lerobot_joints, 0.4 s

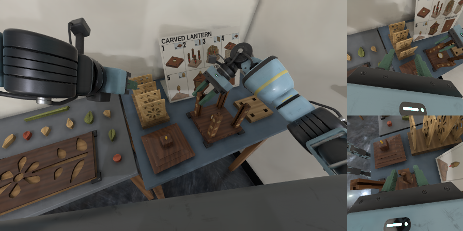R joints 79 29 -44 68 -82 94 -76, 564 -160 137, -20 69 -70, 96 27 -1, 44. L joints -28 146 60 130 -118 56 90, 489 91 296, 68 -21 -70, -31 -95 -1, 55. Torso joints 445. Base. Head -7 52. Camera 166 -9 551, 61 -7 -79, -12 -99 0
{"right_j1.pos": 79.1, "right_j2.pos": 29.4, "right_j3.pos": -43.8, "right_j4.pos": 67.8, "right_j5.pos": -82.2, "right_j6.pos": 93.9, "right_j7.pos": -76.0, "right_grip.pos": 40, "left_j1.pos": -28.2, "left_j2.pos": 146.0, "left_j3.pos": 60.1, "left_j4.pos": 130.4, "left_j5.pos": -118.1, "left_j6.pos": 56.4, "left_j7.pos": 90.3, "left_grip.pos": 50, "t1.pos": 444.8, "forward.pos": 0.0, "left.pos": 0.0, "turn_left.pos": 0.0, "pan.pos": -7.0, "tilt.pos": 52.0}

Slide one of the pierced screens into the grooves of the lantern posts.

{"right_j1.pos": 82.8, "right_j2.pos": 31.4, "right_j3.pos": -42.2, "right_j4.pos": 69.8, "right_j5.pos": -80.3, "right_j6.pos": 96.3, "right_j7.pos": -70.9, "right_grip.pos": 50, "left_j1.pos": -28.2, "left_j2.pos": 146.0, "left_j3.pos": 60.1, "left_j4.pos": 130.4, "left_j5.pos": -118.1, "left_j6.pos": 56.4, "left_j7.pos": 90.3, "left_grip.pos": 50, "t1.pos": 444.8, "forward.pos": 0.0, "left.pos": 0.0, "turn_left.pos": 0.0, "pan.pos": -6.9, "tilt.pos": 52.0}
